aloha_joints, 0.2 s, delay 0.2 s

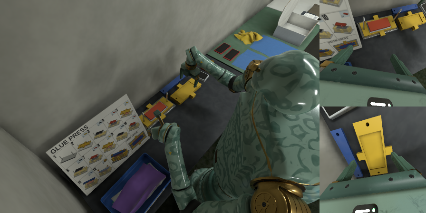R joints 2 34 27 103 155 148 46, 328 -515 94, 1 0 -100, -86 51 -1, 101. L joints 35 5 -49 111 64 -104 33, 414 -88 182, 28 -56 -78, -89 -46 1, 110. Torso joints 382. Base. Camera 315 383 992, 13 -59 -80, -98 -21 0
[0.618, 0.079, -0.854, 1.930, 1.122, -1.815, 0.576, 1.00, 0.038, 0.599, 0.470, 1.799, 2.709, 2.577, 0.805, 0.92, 0.382, 0.000, 0.000, 0.000]

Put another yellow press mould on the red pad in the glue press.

[0.618, 0.078, -0.854, 1.930, 1.121, -1.816, 0.577, 1.00, 0.059, 0.466, 0.568, 1.720, 2.599, 2.482, 0.685, 0.92, 0.382, 0.000, 0.000, 0.000]
